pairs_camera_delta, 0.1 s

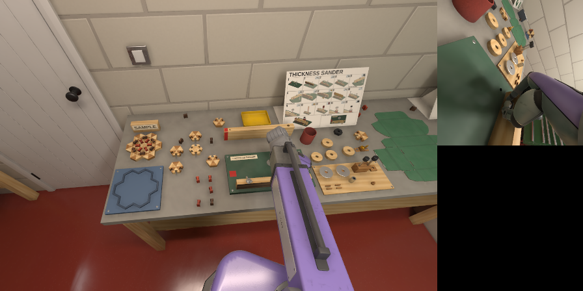R 347 127 886, 5 87 49, 100 -5 -2, 0, tips 15 34 121, 16 62 122, 7 34 81, -8 29 73, -17 31 65. Base. Camera 829, 0 -60 -80

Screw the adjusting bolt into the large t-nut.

position x=-2 y=+1 z=+0 rotation rx=+1.9 ry=+17.7 rz=-14.0 thumb thumb_x=+2 thumb_y=+13 thumb_z=-4 index index_x=+1 index_y=-9 index_z=-2 middle middle_x=+0 middle_y=-1 middle_z=-4 ring ring_x=+0 ring_y=-1 ring_z=-4 little little_x=+1 little_y=-1 little_z=-4 | base forward=+0 left=+0 turn_left=+0.0
